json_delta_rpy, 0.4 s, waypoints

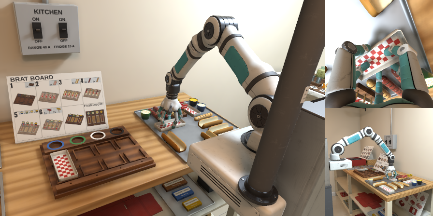R 658 -70 28, 0 0 -100, 100 -1 0, 67, tips 0 -44 147, 31 -10 144, 23 33 146, -24 34 146, -31 -10 144. Base. Camera -286 631 688, 74 -51 -44, -53 -84 9

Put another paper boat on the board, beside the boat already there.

{"arm": {"position": {"x": -1.3, "y": 5.9, "z": 27.6}, "rotation": {"roll": 0.0, "pitch": 0.1, "yaw": -1.5}, "grip": 0.33, "thumb": {"thumb_x": 0.0, "thumb_y": 8.9, "thumb_z": -2.0}, "index": {"index_x": -0.5, "index_y": 0.2, "index_z": -0.1}, "middle": {"middle_x": -2.1, "middle_y": -5.8, "middle_z": -1.3}, "ring": {"ring_x": 2.9, "ring_y": -7.8, "ring_z": -2.3}, "little": {"little_x": 0.5, "little_y": 0.2, "little_z": -0.1}}}
